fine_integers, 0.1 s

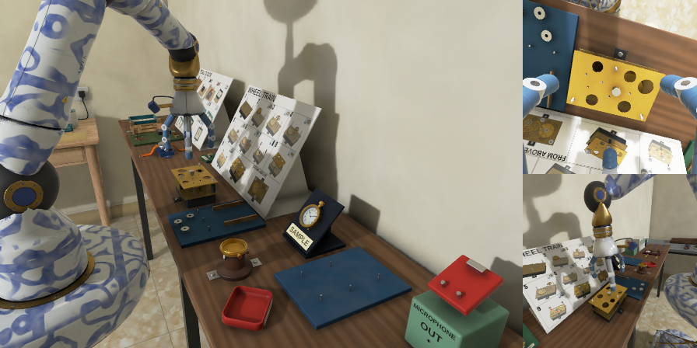R 396 288 1009, -4 -4 -100, 25 97 -5, 113, tips 0 -65 147, 55 32 147, -56 32 147. Base. Camera 189 -604 1303, 39 84 -38, 90 -43 -1
39587,28844,100935,-4009,-30815,682,11289,0,-6495,14663,5534,3229,14670,-5568,3220,14685,0,0,0

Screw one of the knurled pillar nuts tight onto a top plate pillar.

39303,27750,100893,-4449,-30790,657,9797,0,-5963,14664,4544,2636,14670,-4631,2677,14685,2,12,0
